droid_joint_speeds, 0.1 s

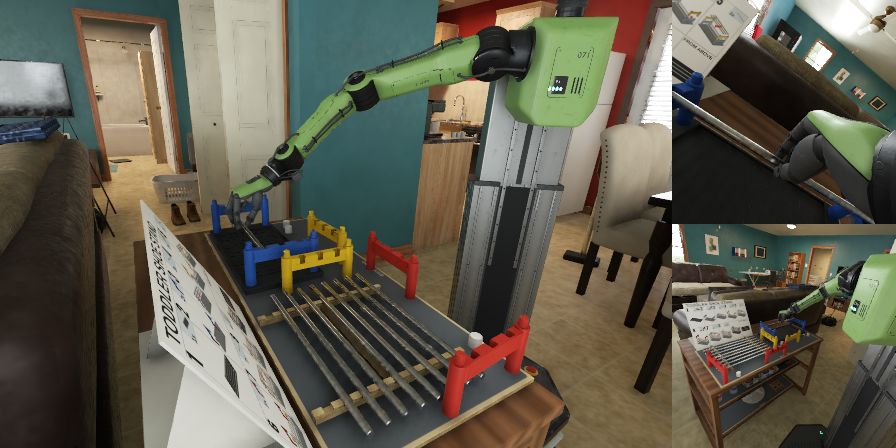R joints -41 74 55 -3 107, 264 -775 110, 14 -17 -98, 63 -75 22, 7, tips 14 36 125, 22 57 127, 4 58 125, -10 40 66. Torso joints 768. Base. Camera 1100 -368 441, -93 -17 -34, -19 98 3

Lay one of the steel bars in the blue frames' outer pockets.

[0.01, -0.01, 0.00, -0.02, -0.02, 1.00, 0.000, 0.000, 0.000, 0.000, 0.000, 0.000, 0.000, 0.000, 0.000, 0.000, 0.000, 0.000, 0.000, 0.000, 0.000, 0.00]
